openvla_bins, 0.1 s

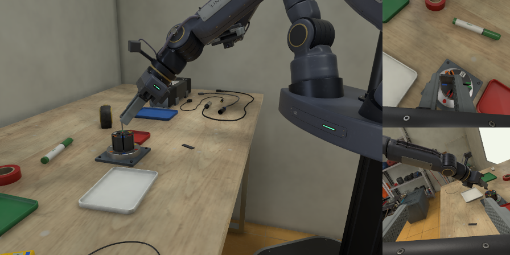R 95 -292 954, -30 38 -88, -91 17 39, 110. L -156 -24 701, -64 77 11, -24 -33 91, 19. Camera 319, 1 -94 -33

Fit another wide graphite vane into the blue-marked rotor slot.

128 128 128 128 128 128 255 128 128 128 128 129 128 31
